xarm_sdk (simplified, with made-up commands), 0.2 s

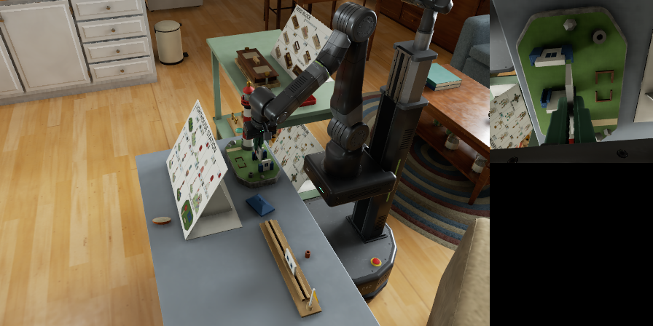R 414 -35 864, 0 -21 -98, 100 0 0, 5. Base. Camera 814 1058 1739, -24 -74 -63, -95 31 -1
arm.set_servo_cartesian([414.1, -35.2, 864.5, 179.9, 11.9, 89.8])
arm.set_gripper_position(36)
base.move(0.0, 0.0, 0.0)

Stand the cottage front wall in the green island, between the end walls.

arm.set_servo_cartesian([413.9, -35.2, 859.3, 179.9, 11.9, 89.8])
arm.set_gripper_position(0)
base.move(0.0, 0.2, 0.0)
